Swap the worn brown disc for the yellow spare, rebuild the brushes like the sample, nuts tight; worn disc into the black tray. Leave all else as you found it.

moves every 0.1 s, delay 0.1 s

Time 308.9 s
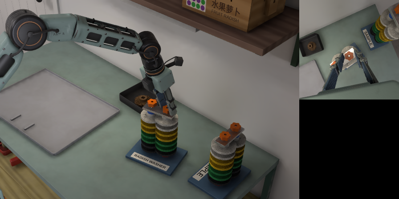C536 R513714539522595521568501427041e421619492

R500500500497457496500
R500501499497456495500
R500501500498457495500
R499501500499457495500e516513491
R500500500499456495500
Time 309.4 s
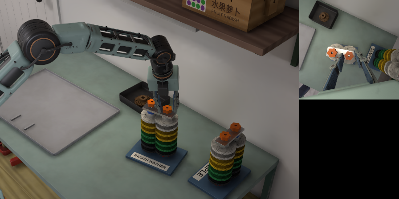C536 R513714539509595529600491499041e430623483

R499501500499457494500
R500501499500459495500
R500500499501465496500
R500500500501474497490
R500500500500485498500
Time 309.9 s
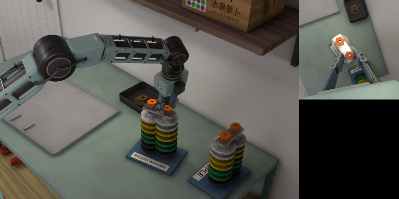C536 R513714539494595530571483568041e439632480

hold
hold
R499501500500502500500
R500501500500510501500
R500501500500519502500
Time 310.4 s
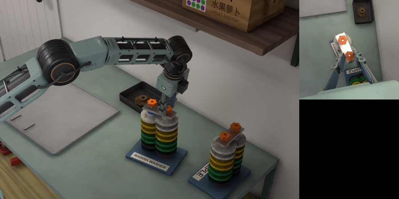C536 R513714539492595530562481576034e440635480

R500500500500528504500
R500500501500536505500
R500500501500539506500
R500500501500539506500
R500499501500540506500
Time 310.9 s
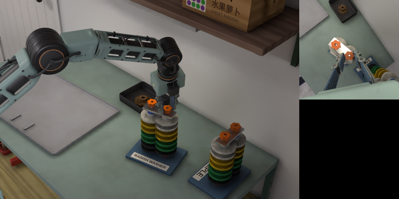C536 R513715539503595531593486533034e434626481

R500499501501539505500
R501498501502540505500
R501498501503540505500
R501498500503540504500
R501498500503540504500
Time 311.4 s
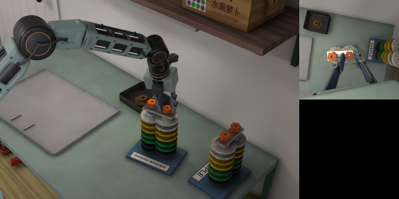C536 R512715539516595526592495461033e426620487

R501498500504540504500
R501499500505540504500
R501499500505539503500e486502521
R501499500505539503500
R500499500505540502500
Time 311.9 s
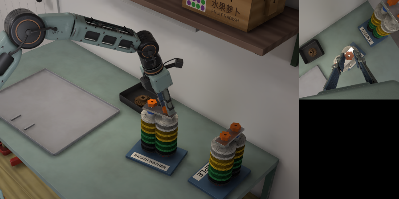C536 R513715539526595516542504409033e418619497

R500499500506539502500
R500499500506539501500
R500499500507539501500
R500500501507539500500
R499500501507539500500
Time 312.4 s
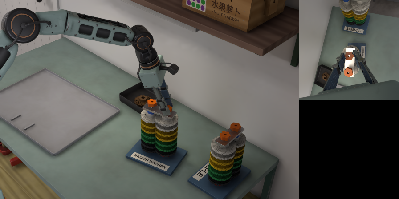C536 R513714539530595502470512405033e412624508

R499500501506532499500
R499500501505523499507
R500500501503512499500
R500501501
hold
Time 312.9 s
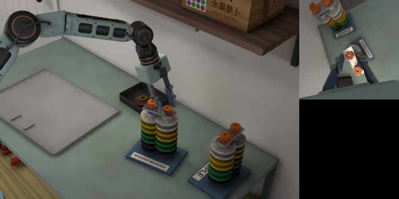C536 R512714539530595494427518434041e410630515

R499500499500500500500
R500500500
R500500500
hold
hold
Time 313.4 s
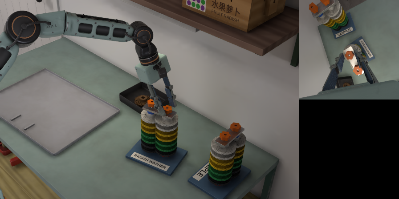C536 R512714539530595494427519434041e410630515

R500500500499490500500
R501500500497479500500
R501500499496469500500
R501500499495461500500
R501500499495458500500e507486480
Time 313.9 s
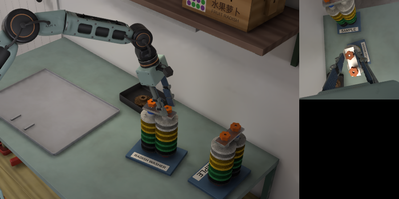C536 R512715539531595500455515412041e411626511

R501500499494457499500
R501500500494457499500
R500500500495456498500
R501500499495457498500
R500500500495457497500
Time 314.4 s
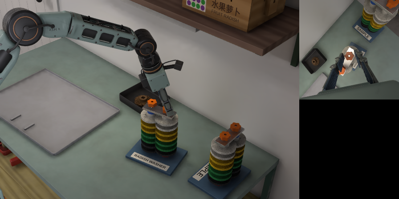C536 R513715539527595515534506406041e416620500

R500500501496457497500
R500500500496456496500
R500501499496456496500
R500501500497456496500
R500501500498457496500
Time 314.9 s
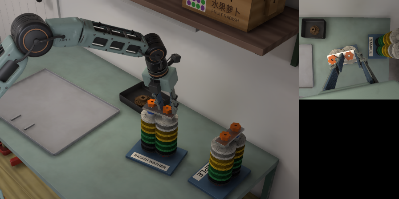C536 R513714539516595526591496459041e425620488

R500500499498456495500
R499501499498456494500
R499500500499456494500
R500501500500456495500e517519494
R501501499500458495500
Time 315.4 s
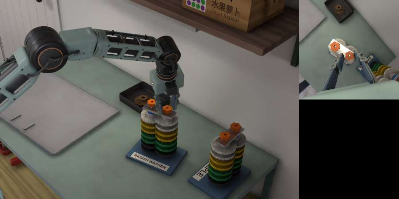C536 R513714539502595531591486539041e434626481

R500501500501465496500
R500500499501473497490
R500500500500486498500
R500500501500495499500
R499500500
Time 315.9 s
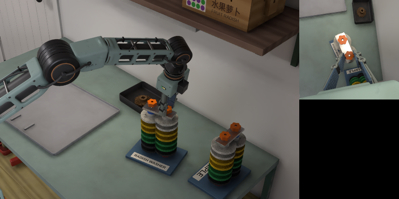C536 R513714539492595530562481577034e441635480

R499500500500502500500
R499500500500508501500
R499500500500515502500
R499500501500523503500
R499500501499528504500
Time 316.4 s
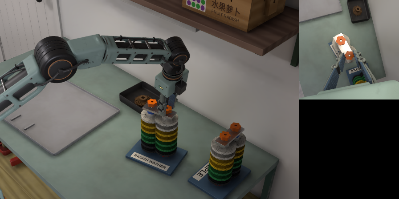C536 R513714539496595531573482566034e439632480

R500500501499530505500
R500500501500530505500
R500499501501525503500
R500499501501519502507
R500499501500511502500
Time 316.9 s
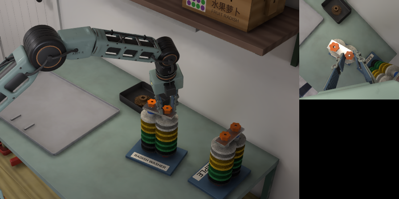C536 R513715539505595531597488522033e433625481

hold
hold
hold
hold
hold
R500499500500502500505
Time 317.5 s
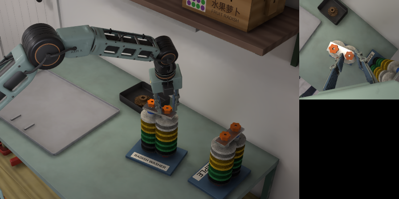C536 R513714539506595530598489515041e432624482

R500498500500506501500
R500497500500511502500
R500497500500514502500
R499496500500516502500
R499495501500517502500
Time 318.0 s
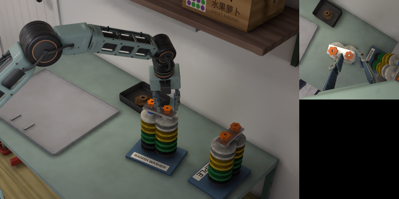C536 R513713539509595529600492498046e431623483

R500495501500518502500
R500496501500518503500
R499496500500517503500
R500496500501517502500
R500495501501518502500
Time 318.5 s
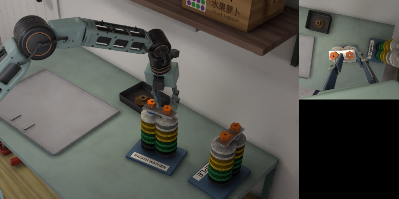C536 R512711539513596525594496466046e427620486

R499495501500517502500
R499496500500517502500
R497495501501516502500
R488491506501510501500
R478488513
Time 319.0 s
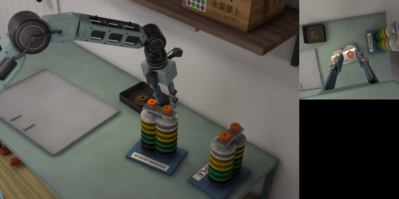C536 R511708540517596522579500438046e423618490

R475492515499499500500
R478499513
R486503509500499501500
R491502506
R496500502
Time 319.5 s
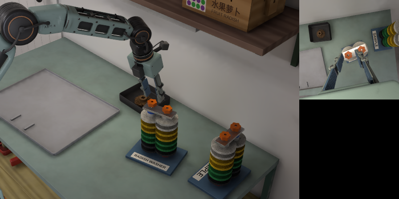C536 R501706546517596522579500439046e415613491

R498500501500499500500
hold
hold
hold
R500501500500497500500
R500502500500494500500
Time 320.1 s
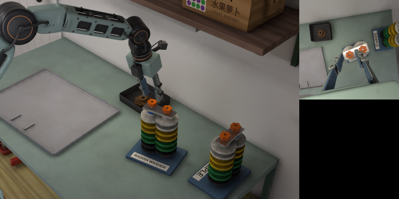C536 R500706547517596522580500440046e415613491

R501503500500489500500e505504499
R501504501500485500500
R500505501500483500500
R501505500500482500500
R501505499500482500500
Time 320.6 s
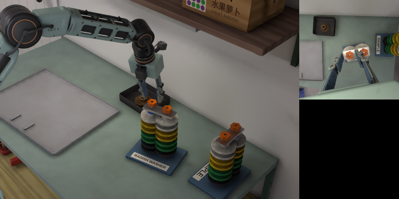C536 R500708547512596525591500458046e418615490

R501505500500482500500
R500505500500482500500
R500506500500482500500
R501506500500482500500
R500505500500482500500
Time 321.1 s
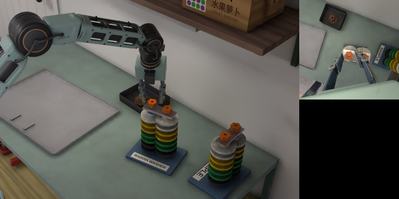C536 R500710547503596527600500491046e425619487

R500505500500482500500
R500505500500482500500
R500505501500483500500
R499505500500485500500
R499503500500490500500
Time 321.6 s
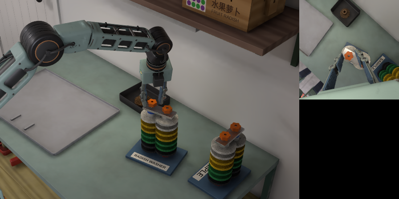C536 R500713547493596526597500525046e431625487

R500502500500494500500
R500501500500497500500
R500501500500498500500
hold
hold
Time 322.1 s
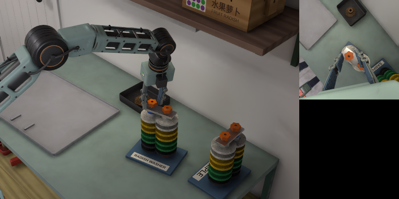C536 R500714547490596526593500536046e433628487

R500500500500500500460
R500499500500500500460
R500499500500500500460
R501500500500501500467
hold
